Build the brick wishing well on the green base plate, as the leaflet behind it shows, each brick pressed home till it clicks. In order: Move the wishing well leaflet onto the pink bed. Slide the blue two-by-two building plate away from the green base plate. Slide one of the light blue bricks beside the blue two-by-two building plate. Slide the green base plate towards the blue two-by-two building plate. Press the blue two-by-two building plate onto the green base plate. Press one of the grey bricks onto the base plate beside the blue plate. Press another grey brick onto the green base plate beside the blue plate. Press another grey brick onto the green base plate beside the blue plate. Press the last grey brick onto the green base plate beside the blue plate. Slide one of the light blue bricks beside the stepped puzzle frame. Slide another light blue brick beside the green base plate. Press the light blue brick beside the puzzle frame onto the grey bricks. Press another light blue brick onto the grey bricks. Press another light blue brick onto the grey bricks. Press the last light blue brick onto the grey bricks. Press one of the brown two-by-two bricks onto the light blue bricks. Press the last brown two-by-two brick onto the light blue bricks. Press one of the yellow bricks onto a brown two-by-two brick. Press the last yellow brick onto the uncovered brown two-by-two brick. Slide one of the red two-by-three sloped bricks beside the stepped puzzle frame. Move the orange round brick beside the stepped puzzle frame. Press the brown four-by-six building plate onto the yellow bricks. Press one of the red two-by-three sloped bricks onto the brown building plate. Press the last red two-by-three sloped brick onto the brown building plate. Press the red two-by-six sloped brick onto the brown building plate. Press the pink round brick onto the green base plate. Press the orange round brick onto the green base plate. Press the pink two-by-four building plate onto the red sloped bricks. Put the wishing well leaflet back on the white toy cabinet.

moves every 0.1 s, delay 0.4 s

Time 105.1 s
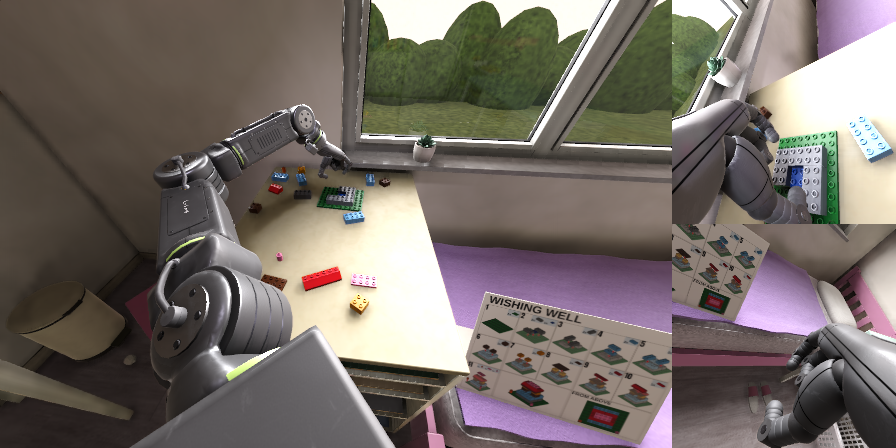C542 R642604185500600500573500568022t514515590i513563592m505537562r492534555l482533550e569564120 L498590408501600500409501458032t513492592i513430593m505464562r492466555l482467550e433556340 E555541

L464542523501487500500
L473539517501490500500
L481532512501493501500
L490520506
hold
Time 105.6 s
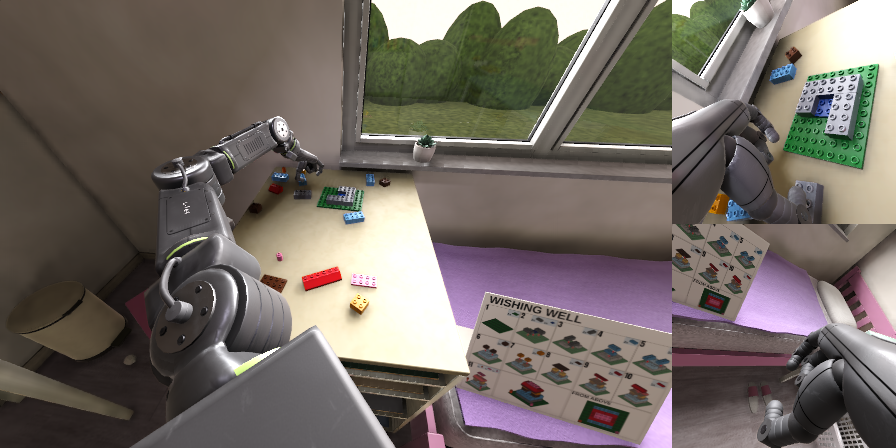C542 R642604185500600500573500568022t514515590i513563592m505537562r492534555l482533550e569564120 L477601422501600500422501437032t513492592i513430593m505464562r492466555l482467550e433557339 E555541

hold
hold
hold
L501504499t500495499i500505499
L501509498
